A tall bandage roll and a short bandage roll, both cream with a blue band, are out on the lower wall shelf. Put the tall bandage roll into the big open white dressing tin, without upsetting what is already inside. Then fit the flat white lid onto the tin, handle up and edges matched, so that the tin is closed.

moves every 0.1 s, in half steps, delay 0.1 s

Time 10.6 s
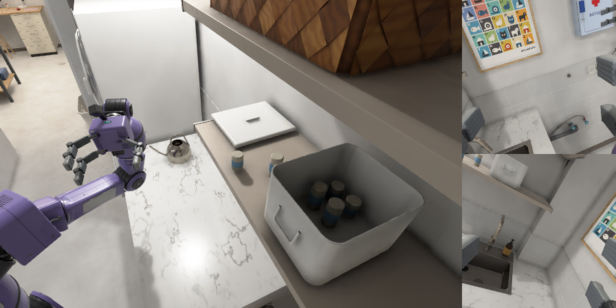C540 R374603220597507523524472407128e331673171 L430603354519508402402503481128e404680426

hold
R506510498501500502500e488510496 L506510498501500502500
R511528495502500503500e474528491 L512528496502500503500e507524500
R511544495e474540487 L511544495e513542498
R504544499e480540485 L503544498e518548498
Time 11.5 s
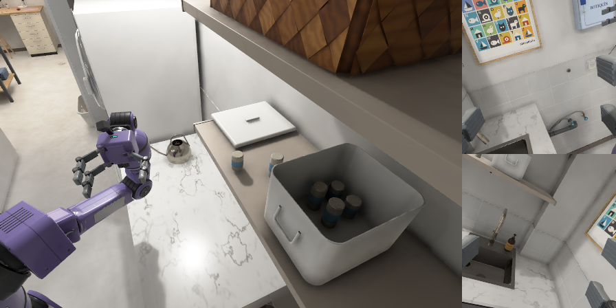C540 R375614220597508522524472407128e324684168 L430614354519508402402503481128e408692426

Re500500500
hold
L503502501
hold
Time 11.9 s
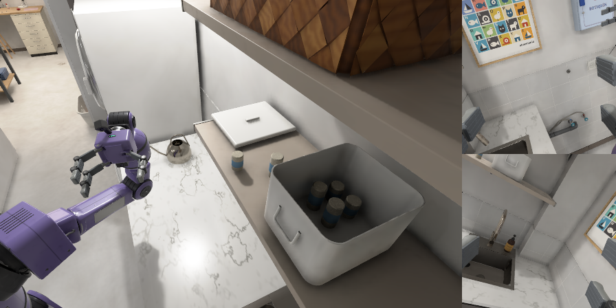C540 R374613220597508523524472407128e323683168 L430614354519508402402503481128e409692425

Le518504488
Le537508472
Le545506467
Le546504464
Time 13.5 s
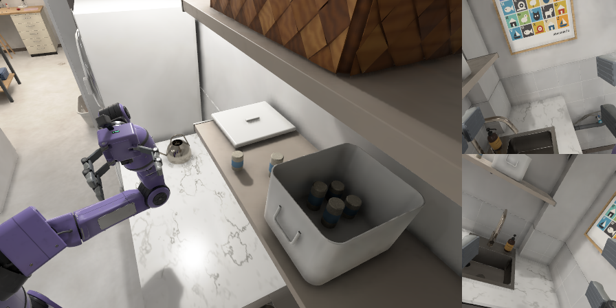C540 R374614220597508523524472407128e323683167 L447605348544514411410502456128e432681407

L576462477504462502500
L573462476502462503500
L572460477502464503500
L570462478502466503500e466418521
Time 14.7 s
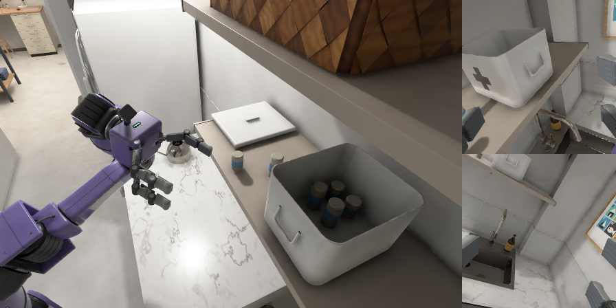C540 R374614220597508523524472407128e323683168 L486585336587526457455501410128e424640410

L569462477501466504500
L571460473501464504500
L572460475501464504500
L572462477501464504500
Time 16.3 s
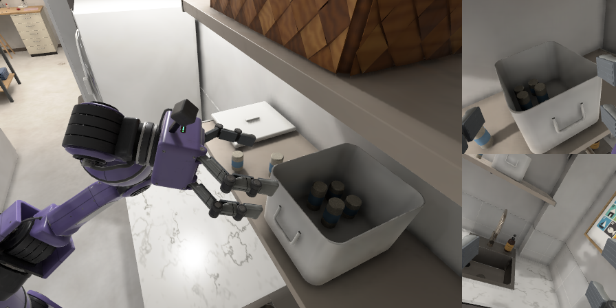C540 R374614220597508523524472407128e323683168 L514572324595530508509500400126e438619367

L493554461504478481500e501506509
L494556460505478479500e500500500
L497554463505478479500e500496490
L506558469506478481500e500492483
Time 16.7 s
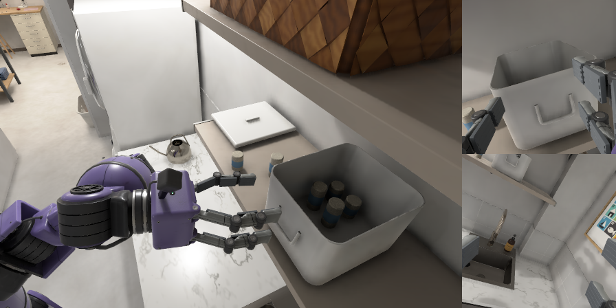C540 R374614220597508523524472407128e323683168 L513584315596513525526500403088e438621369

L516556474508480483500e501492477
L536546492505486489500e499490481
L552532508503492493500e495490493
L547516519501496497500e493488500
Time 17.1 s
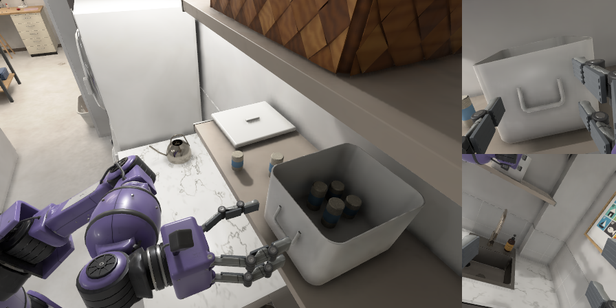C540 R374614220597508523524472407128e323683168 L519595311592500539539500408088e439619365

L533510516e492488503
L516502509e493492505
L504500502
hold
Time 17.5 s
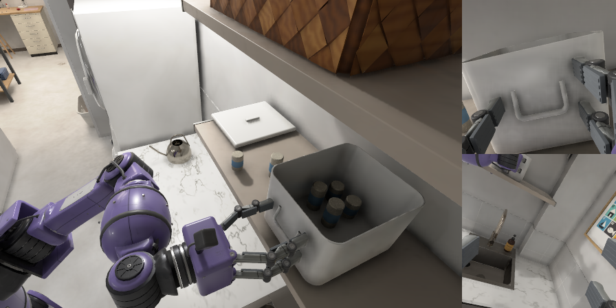C540 R374614220597508523524472407128e323683168 L525597314592500540540500408088e437617365

hold
L501500502
hold
L500500500500500500471
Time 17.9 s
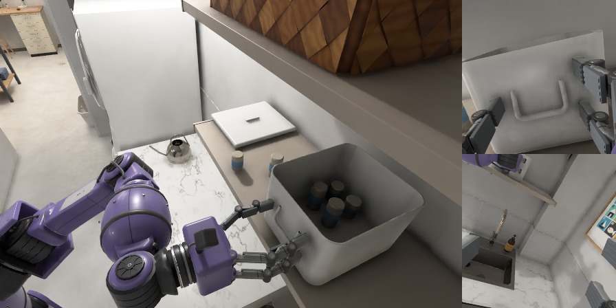C540 R374614220597508523524472407128e323683167 L525597314592500539539500408088e437617365

hold
hold
hold
hold
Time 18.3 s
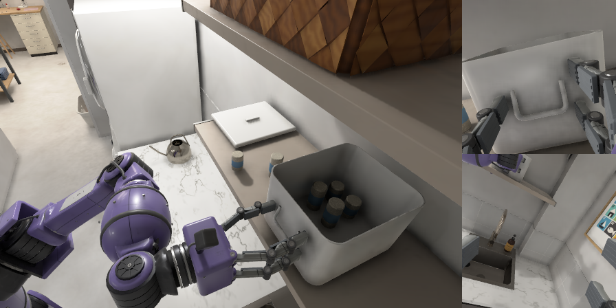C540 R374614220597508523524472407128e323683167 L525597314592500539539500408071e437617365

hold
hold
L500500500500500500492
L489500495
L472500488e493488497
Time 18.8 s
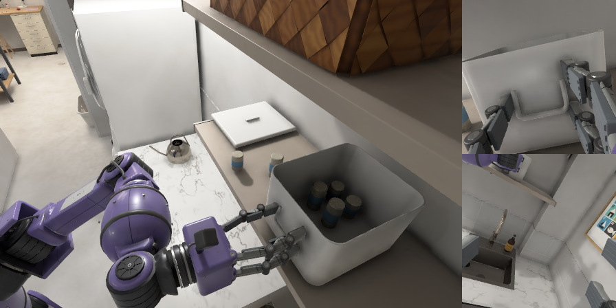C540 R374614220597508523524472407128e323683167 L525597314592500540540500408064e437617365

L459498480e484476499
L454498478501500502504e483476497
L455498480e488482496
L458500481e489484495
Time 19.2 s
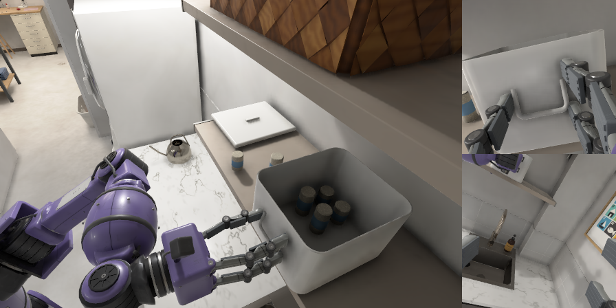C540 R374614220597508523524472407128e323683168 L516597310592500540540500408063e435613365

L459496482e484476494
L459500482e482476495
L468498485
L484498491
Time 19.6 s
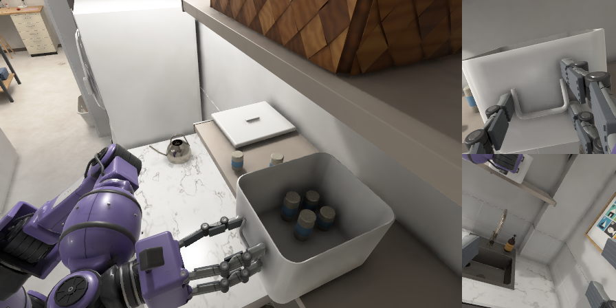C540 R374614220597508523524472407128e323683168 L507597306592500539539500408063e432609364

hold
hold
L501500502
hold
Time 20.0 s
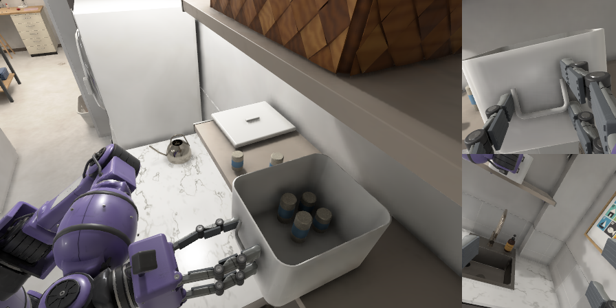C540 R374614220597508523524472407128e323683167 L506597306592500540540500408063e431608363

L500500500502500499517
hold
hold
hold
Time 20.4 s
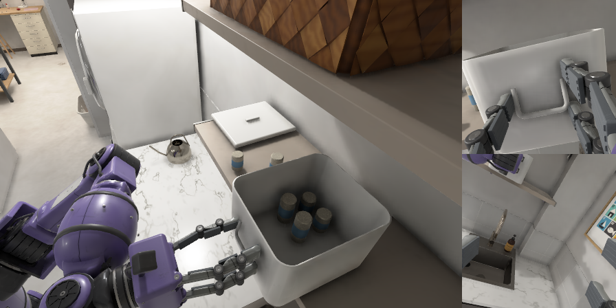C540 R374614220597508523524472407128e323683167 L506597306592500540540500408063e431608363

hold
hold
L496500498
L476496490
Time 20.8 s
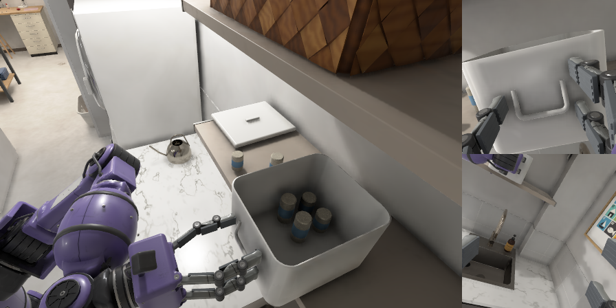C540 R374614220597508523524472407128e323683168 L506597306592500540540500408080e431608363

L451490482498502501500
L429484488497502502500
L419480505496504505500
L431476545492506510500
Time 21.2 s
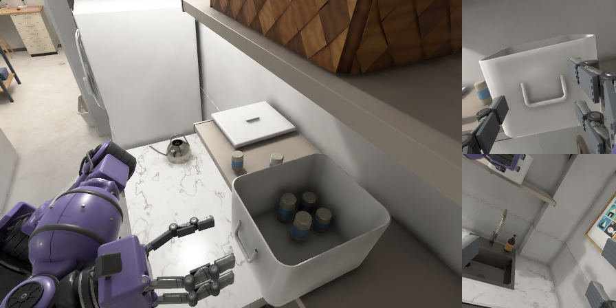C540 R374614220597508523524472407128e323683168 L493594303592501538538500407080e429606363

L453476581490508514500e467498586
L480480601490510517500e464510600
L498482606489510520500
L511486601490510521500
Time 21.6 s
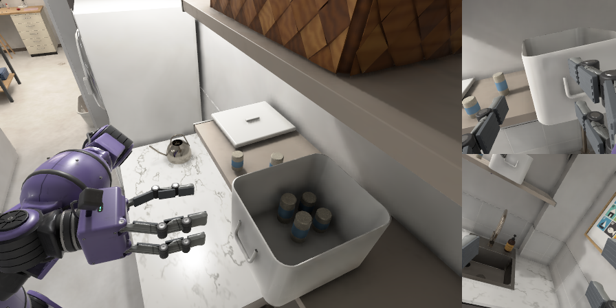C540 R374614220597508523524472407128e323683167 L485589321594514531531497405080e423606380

L524490598493510522500
L539496595494510523500
L552500590494512523500e481526550
L564504582495512525500e487518533
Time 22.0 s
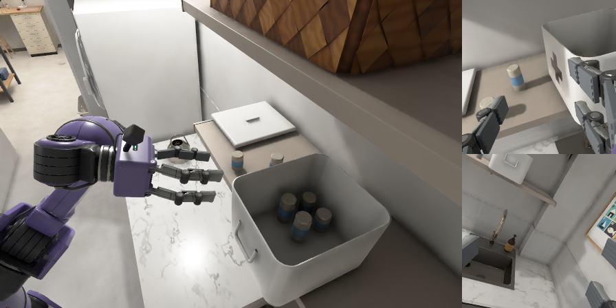C540 R374614220597508523524472407128e323683167 L492588343592532521523497403080e418613397

L569506576497512527500
L576510569498512526500
L577510563499510523500
L568510553501508519500
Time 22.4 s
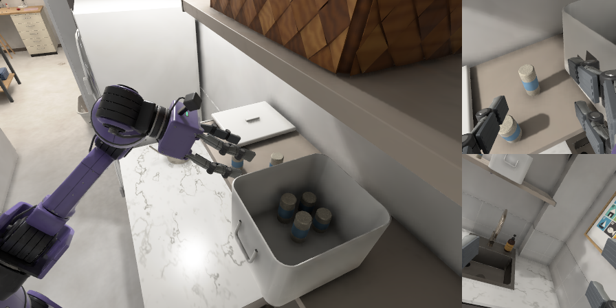C540 R374614220597508523524472407128e323683168 L508589360585551512514499401080e417616401

L553510539501508516500
L528504520
hold
hold
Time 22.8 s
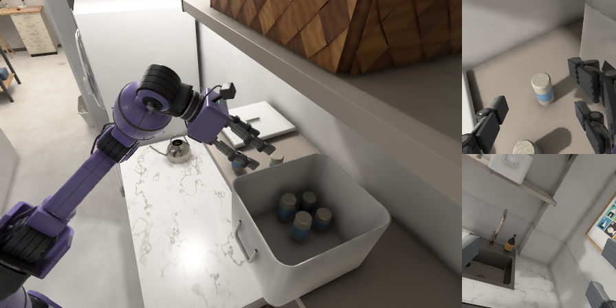C540 R375614220597508523524472407128e323683168 L518591367580559508509500400080e420615396

hold
L522516500500500500474
L543532502
L553536503
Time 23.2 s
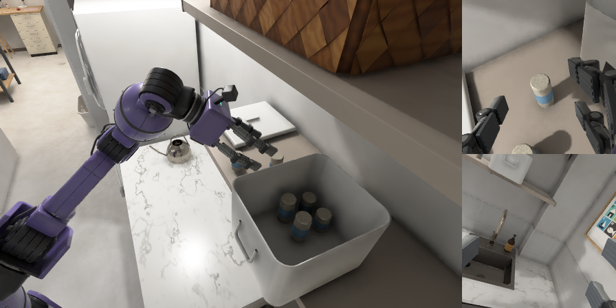C540 R374614220597508523524472407128e323683168 L520593367580559508510500400080e421615396

L550530502
L541522503
L529512504
L516506501
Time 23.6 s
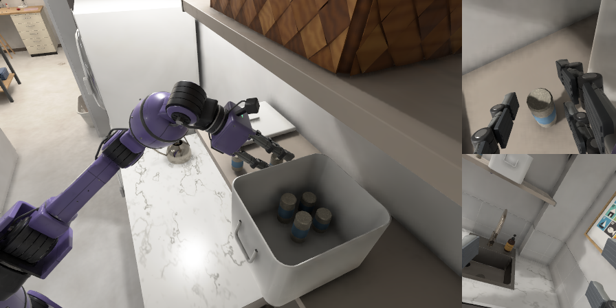C540 R374614220597508523524472407128e323683168 L531599367580559508510500400054e424618394

Le497496499
hold
hold
L500498500500500500472
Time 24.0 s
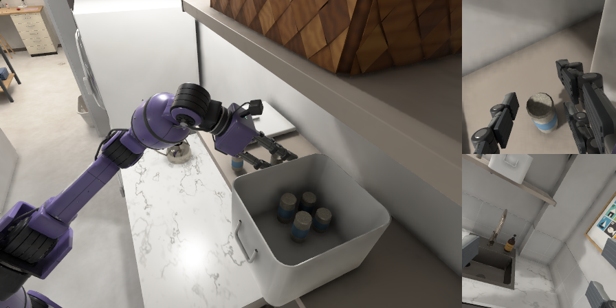C540 R374614220597508523524472407128e323683167 L532600367581559508510500400054e425617393

hold
hold
hold
hold
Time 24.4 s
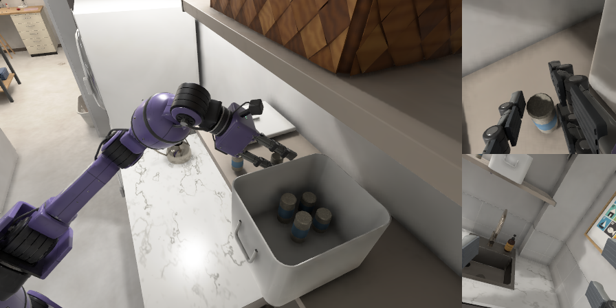C540 R374614220597508523524472407128e323683167 L532599367580559508510500400030e425617393

hold
L497496499
L486474497
L471446493
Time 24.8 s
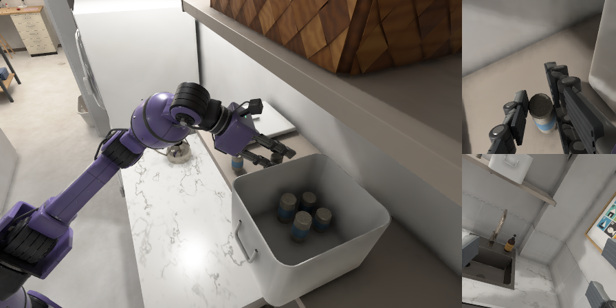C540 R374614220597508523524472407128e323683167 L531599368580559508510500400027e425617392

L458426478502502496500
L454418461503504491500
L455418453504504488500
L457422445505506487500
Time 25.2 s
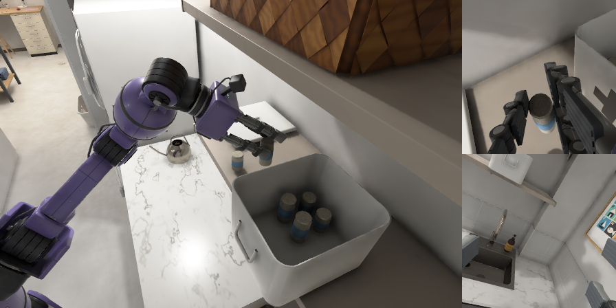C540 R374614220597508523524472407128e323683167 L522582362583555507508501400027e423611388

L460426438504506485500
L462430431504506485500
L467438423503508483500
L471448416501508484500
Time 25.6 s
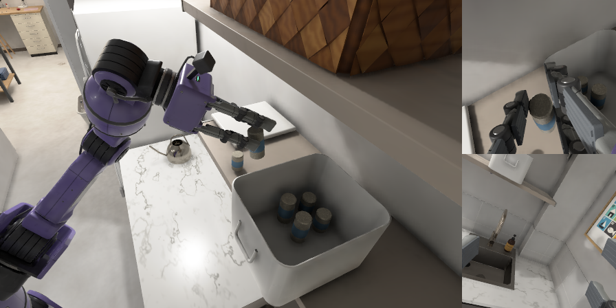C540 R374614220597508523524472407128e323683167 L513566347589545504503504400027e420604382

L483462408500508486500
L495478401500508486500
L518498403496508488500
L540512414494506492500
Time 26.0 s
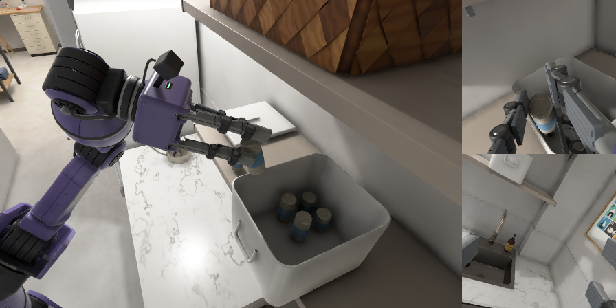C540 R374614220597508523524472407128e323683168 L510558326594535499497503400027e421601374

L556514447494504499500
L558510479495502503500
L537504497
L511502502497500499500
